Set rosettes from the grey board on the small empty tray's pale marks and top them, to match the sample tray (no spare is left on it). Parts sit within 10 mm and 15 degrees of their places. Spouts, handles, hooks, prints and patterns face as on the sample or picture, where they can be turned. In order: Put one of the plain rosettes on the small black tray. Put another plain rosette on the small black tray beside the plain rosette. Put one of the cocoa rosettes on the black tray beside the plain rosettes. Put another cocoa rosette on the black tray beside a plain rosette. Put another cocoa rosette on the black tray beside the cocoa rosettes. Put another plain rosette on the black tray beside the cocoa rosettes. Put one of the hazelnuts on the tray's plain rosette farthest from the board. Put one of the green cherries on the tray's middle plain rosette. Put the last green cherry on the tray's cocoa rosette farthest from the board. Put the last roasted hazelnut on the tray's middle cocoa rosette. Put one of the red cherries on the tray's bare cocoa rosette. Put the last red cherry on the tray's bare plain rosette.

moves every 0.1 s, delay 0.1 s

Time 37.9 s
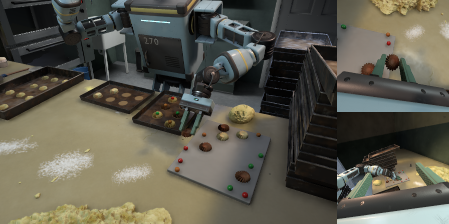C531 R431509501574507433433494426110e367568574 L510619419460567437416501554034e596565492

L460501541500511500500
L460501541501511500500
L460500541501511500500
L460500541500511500500
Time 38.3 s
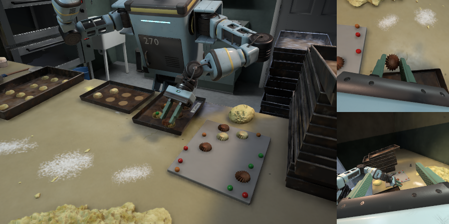C531 R431508501574507433433494426110e367568574 L493619437450567445426500568034e592567490

L459500542500511500500
L460500542500511500500
L461501541500511500500e477504490
L461501541500511500500
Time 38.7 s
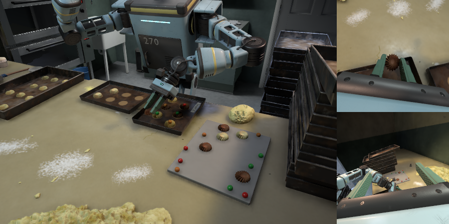C531 R431509501574507433433494426110e367568574 L475619456442567454439501579034e583570486

L460500542500511500500
L460501542501511500500
L460500542501511500500
L460500542500511500500
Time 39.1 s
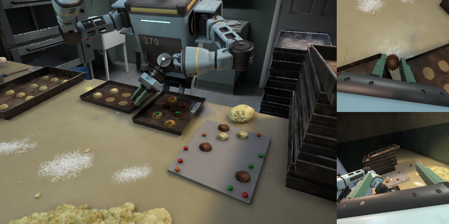C531 R431509501574507433433494426110e367568575 L458619474435567465453500588034e569573482

L461500541500511500500
L461500541500511500500
L461502541500511500500
L462506540500511500500
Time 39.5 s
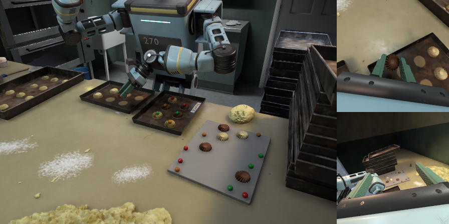C531 R431509501574507433433494426110e367568575 L441619493430567476468500595034e552576480

L464511538500510501500
L468514534500509501500
L475518527500507500500
L482520519500505500500
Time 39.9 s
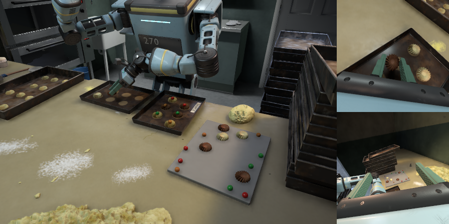C531 R431509501574507433433494426110e367568575 L427626508427567486481500598034e536581483

L490521511500503500500
L496519506
L499512502
L500507500
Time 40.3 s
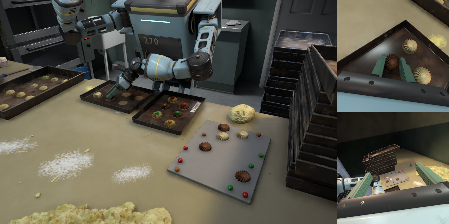C531 R431509501574507433433494426110e367568575 L424633511427567488484500599034e533586485

hold
hold
hold
L500501500500500500518
hold
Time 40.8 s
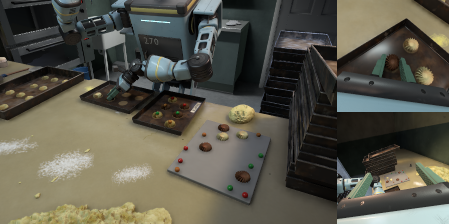C531 R431509501574507433433494426110e367568575 L424634511427567488484500599036e533586485

L500500500
hold
L500497500
L500492500
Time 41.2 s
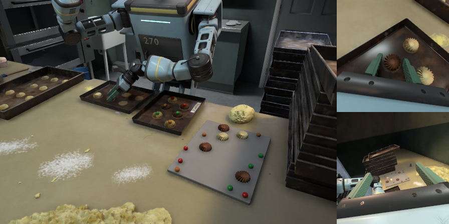C531 R431509501574507433433494426110e367568575 L424634511427567488484500599052e533586485

L503485497500499500500
L508478493500498500500
L516475485500496500500
L527475475500492500500
